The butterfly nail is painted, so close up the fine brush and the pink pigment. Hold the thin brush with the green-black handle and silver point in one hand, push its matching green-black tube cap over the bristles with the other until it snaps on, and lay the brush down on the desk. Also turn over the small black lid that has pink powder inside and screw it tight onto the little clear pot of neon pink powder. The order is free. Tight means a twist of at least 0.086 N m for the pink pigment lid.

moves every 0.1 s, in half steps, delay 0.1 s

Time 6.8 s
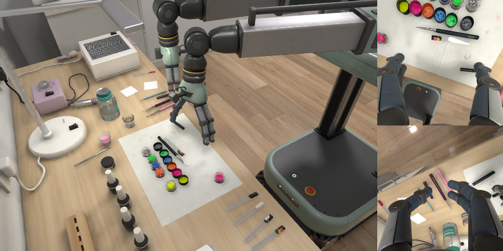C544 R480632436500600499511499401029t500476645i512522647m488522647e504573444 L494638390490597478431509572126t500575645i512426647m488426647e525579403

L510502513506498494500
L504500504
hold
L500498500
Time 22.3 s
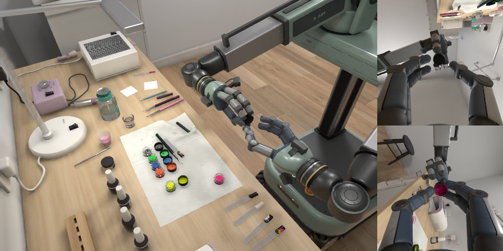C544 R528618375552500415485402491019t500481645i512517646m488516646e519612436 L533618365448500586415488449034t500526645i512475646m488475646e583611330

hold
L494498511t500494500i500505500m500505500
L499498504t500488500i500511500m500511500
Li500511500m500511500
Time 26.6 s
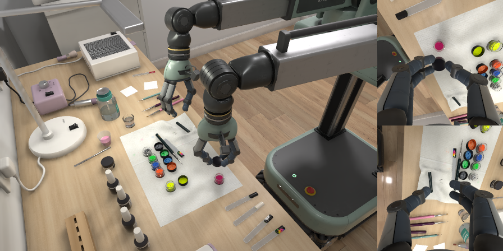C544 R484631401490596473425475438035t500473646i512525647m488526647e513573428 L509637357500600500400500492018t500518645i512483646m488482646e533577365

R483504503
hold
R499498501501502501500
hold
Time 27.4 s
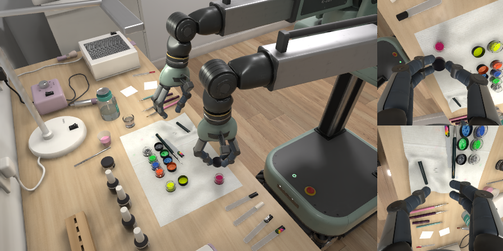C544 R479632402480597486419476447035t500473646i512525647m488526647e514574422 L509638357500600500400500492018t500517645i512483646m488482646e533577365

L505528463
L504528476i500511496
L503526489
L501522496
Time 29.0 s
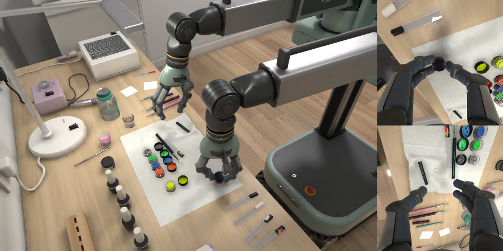C544 R479632402480597486419476447061t500461649i512539650m488539650e514574422 L510645351500600500400500492017t500517645i512483646m488483646e533583359

hold
Rt500486496i500515496m500516496
Rt500494498m500506498
Ri500503499
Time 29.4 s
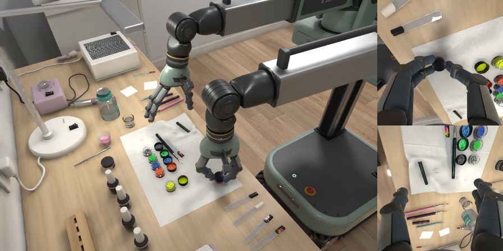C544 R479632402480597486419476447126t500427646i512571648m488571648e514574422 L510645351500600500400500492017t500517645i512483646m488483646e533583359

Rt500504500i500495500m500495500 L500504500t500480491i500516494m500517494
Rt500512500i500488500m500489500 L500506500t500479490m500517493
Ri500489500m500489500 L500510500500506500500
Rt500510499i500490499m500490499 L501510501500544500500
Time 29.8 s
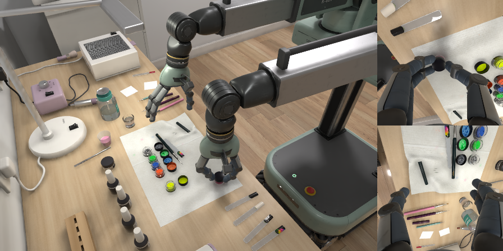C544 R479632402480597486419476447114t500433646i512565647m488565647e514574422 L510645351500600500400500492016t500517645i512483646m488483646e533583359

Rt500507499i500490499m500490499 L501510501500590500500
Rt500506500i500489500m500489500 L501508501500628500500
Rt500506500i500488500m500488500 L503508503501648499500
Rt500506500i500488497m500488497 L503508503501654499500
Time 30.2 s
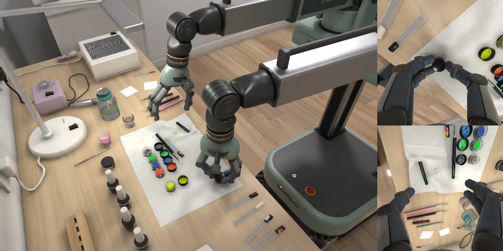C544 R479632402480597486419476447093t500442646i512552647m488552647e514574422 L510645351500600500406500535016t500517645i512483646m488483646e534583360

Rt500507500i500488493m500488493 L503508503501656499500
R500498500t500508500i500486486m500487487 L503508503500658500500
Rt500509498i500488487m500488487 L504508501501658501500
Rt500509495i500489491m500489491 L504508501501658501500
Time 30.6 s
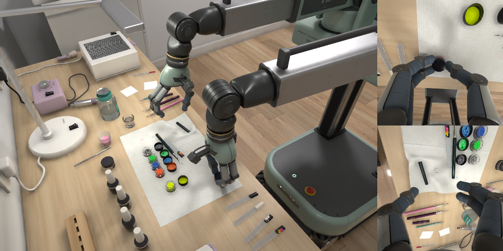C544 R479632402480597486419476447067t500451646i512535637m488535637e514574422 L510645351500600500461500592016t500517645i512483646m488483646e534584360

Rt500509491i500490497m500490496 L503508500501658499500
Rt500510488i500490499m500491499 L503508500500658500500
Rt500512488i500489499m500489499 L504508499500658500500
Rt500510493i500495500m500494500 L504508499500658500500
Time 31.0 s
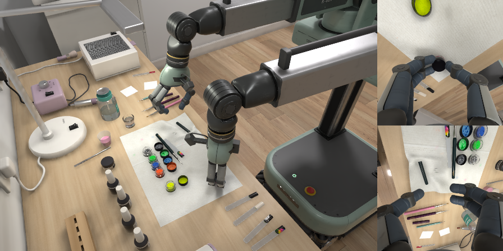C544 R479632402480597486419476447042t500464635i512523631m488523631e514574422 L511645351500600500541500591016t500517645i512483646m488483646e534584360

Rt500507497i500496500m500495500 L503508497501658499500
Rt500505499i500498500 L501508499501658499500
Rt500505500 L501508499501658499500
Rt500508500 L501508499500658500500
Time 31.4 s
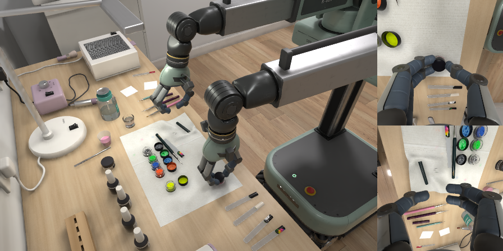C544 R479632402480597486419476447027t500474629i512517631m488517631e514574422 L511645351500600500595500532016t500517645i512483646m488483646e535584359

L500508497500658500500
Rt500506500 L500508497500658500500
Rt500501499i500498499m500498499 L500508497500658500500
Rt500503497i500496498m500496498 L500508497500658500500
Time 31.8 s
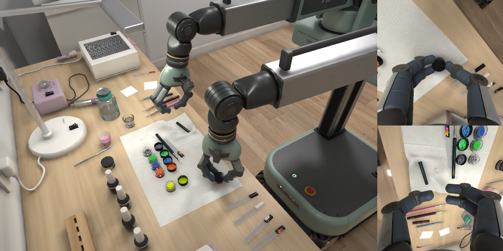C544 R479632402480597486419476447019t500480630i512517631m488517631e514574422 L511645351500600500592500461016t500517645i512483646m488483646e535584359

Rt500501499i500499499m500499499 L499508499500658500500
Rt500501501i500501501m500501501 L499508499500658500500
Rm500502501 L499508499499658499500
L497508500499658499500
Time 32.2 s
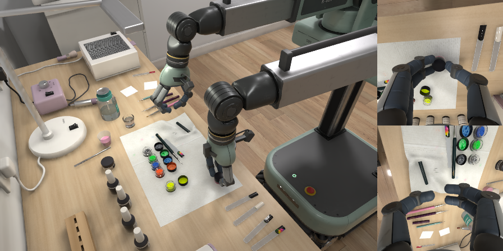C544 R479632402480597486419476447016t500482629i512515630m488515630e514574422 L511646350500600500524501403016t500517645i512483646m488483646e534584359

L499508501500658500500
L499508501500658500500
L499508501500650500500
L499508501500612500500
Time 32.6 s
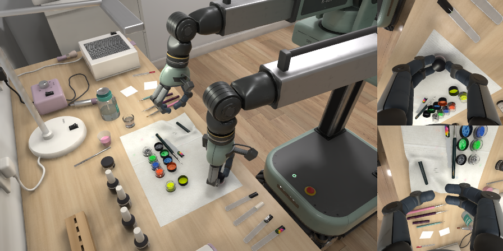C544 R479632402480597486419476447017t500482630i512516631m488516630e514574422 L510646350500600500445500417016t500517645i512483646m488483646e534584359

hold
L500508500500530500500i500517493
hold
hold
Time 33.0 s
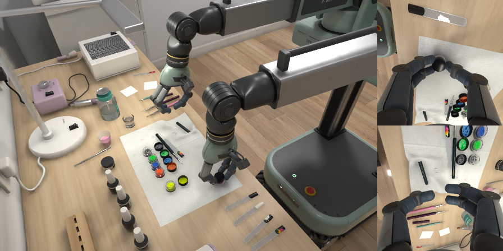C544 R479632402480597486419476447017t500482630i512516631m488516630e514574422 L510646350500600500418500443016t500517645i512484646m488483646e534584359

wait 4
R500500497
hold
hold
L500502500t500481492i500515494m500515494
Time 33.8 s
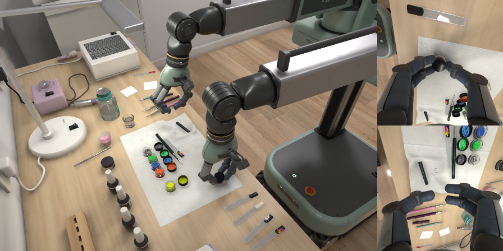C544 R479632402480597486419476447017t500482630i512516631m488516630e514574422 L510646350500600500417500444016t500517645i512484645m488483646e534584359

L500498500t500486494i500511496m500511496
Lt500495498i500504499m500504499
L501498501t500501500i500499500m500499500
Lt500503500i500497500m500497500
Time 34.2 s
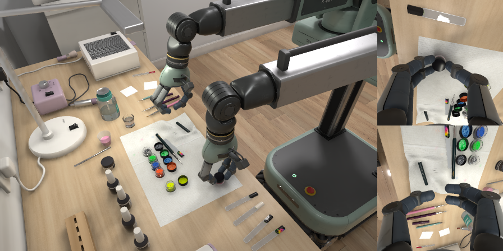C544 R479633402480597486419476447017t500482630i512516631m488516630e514574422 L510645350500600500417500444018t500518645i512483646m488483646e534584359

Lt500504500i500495500m500496500
Lt500506500i500494500m500494500
Lt500506500
Lt500503500
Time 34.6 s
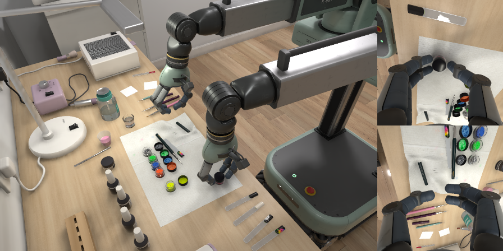C544 R479632402480597486419476447017t500482630i512516631m488516630e514574422 L510646351500600500417500444029t500523645i512477646m488478646e534584359

L501498499500492500500i500499501
L501498499500454500500m500500501
L501498499500408500500
L503498500500370500500
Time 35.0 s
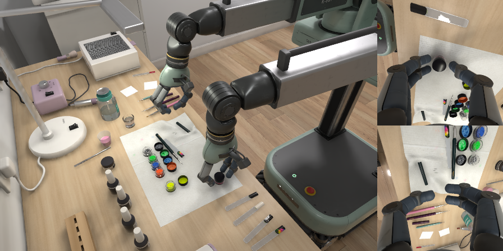C544 R479632402480597486419476447017t500482630i512516631m488516630e514574422 L510646350500600500423500436033t500526645i512476647m488475646e534584359

L503496500500352500500
L503496500500344500500
L503496500500342500500
L503498500500342500500
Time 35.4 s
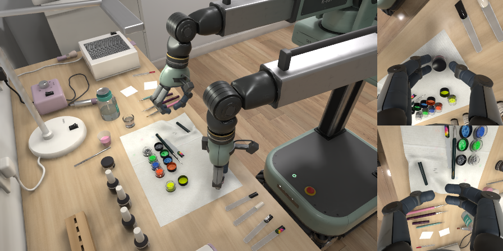C544 R479632402480597486419476447017t500482630i512516631m488516630e514574422 L511645350500600500489500401033t500526645i512476647m488476647e534584359

L503498500500342500500
L501498501500342500500
L501498501500342500500
L503498503500340500500
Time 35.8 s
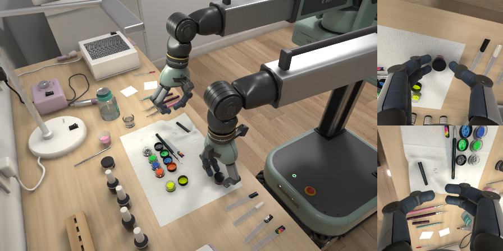C544 R479632402480597486419476447017t500482630i512516631m488516630e514574422 L511645350500600500558500419033t500526645i512476647m488476647e534583359

L503498503500340500500
L503498503500340500500
L500498503500350500500
L500498503500388500500
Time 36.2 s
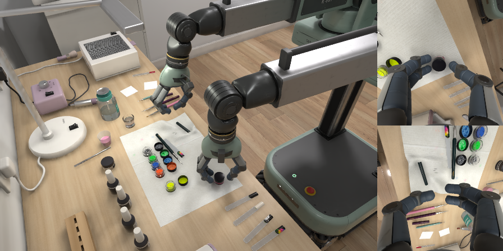C544 R479633402480597486419476447017t500482630i512516631m488516630e514574422 L511645351500600500599500489033t500526645i512476647m488476647e535583359

L500498500500434500500t500495501i500506500m500507500
Lt500489501i500512500m500512500
Lt500489500
Lt500495499i500504499m500505499
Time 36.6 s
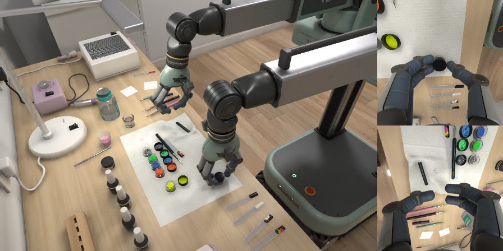C544 R479633402480597486419476447017t500482630i512516631m488516630e514574422 L511645351500600500593500537020t500520646i512482647m488482647e534583360

Lt500491496i500506497m500507497
Lt500486493i500511495m500511495
Lt500485493m500511495
Lt500484493i500513495m500513495
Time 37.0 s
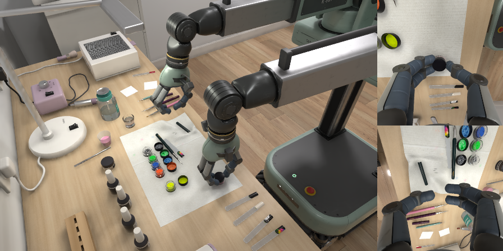C544 R479633402480597486419476447017t500482630i512516631m488516630e514574422 L511645351500600500593500537017t500518645i512483646m488484647e534583359

Lt500485494i500513496
hold
hold
L501500501t500478490i500518493m500518493
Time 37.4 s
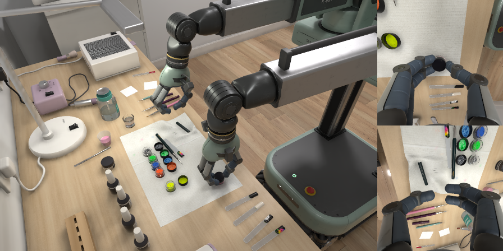C544 R479633402480597486419476447017t500482630i512516631m488516630e514574422 L511645351500600500593500537017t500518645i512483647m488484647e534583359

L501504501t500476488i500520491m500520491
L501508501t500475488i500521491
L500512500
L500516500m500520492
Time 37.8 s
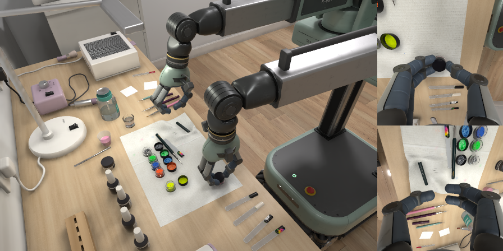C544 R479632402480597486419476447017t500482630i512516631m488516630e514574422 L511646351500600500593500537016t500517645i512484646m488485646e535584360

L500518500500506500500
L500518500500540500500
L500518500501580499500
L500518500501614499500
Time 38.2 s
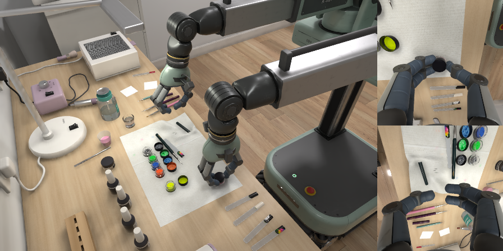C544 R479632402480597486419476447017t500482630i512516631m488516630e514574422 L511646351500600500596501529016t500518645i512484646m488485646e535585360

L501518499501630499500
L500518497500638500500
L499518499500640500500
L499520499500640500500
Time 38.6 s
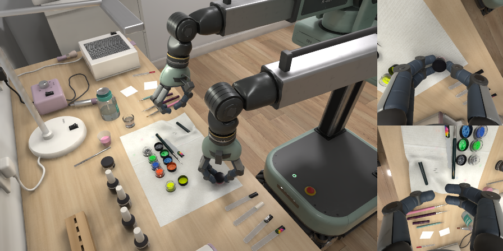C544 R479632402480597486419476447017t500482630i512516631m488516630e514574422 L511646351499600500596501473016t500518645i512484646m488485646e535585359

L499520499500640497500
L499520499500640497500
L499520499499640499500
L499520499500640500500
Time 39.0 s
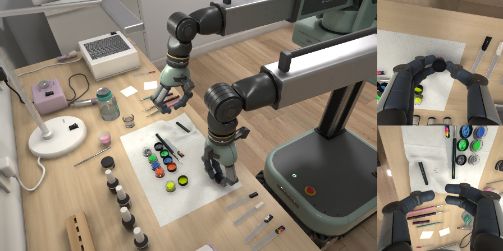C544 R479632402480597486419476447017t500482630i512516631m488516630e514574422 L511647351500600500545500411016t500518645i512484646m488485646e534585359

L499520499500640500500
L499518499500640500500
L500518500499640499500
L500518500499640499500
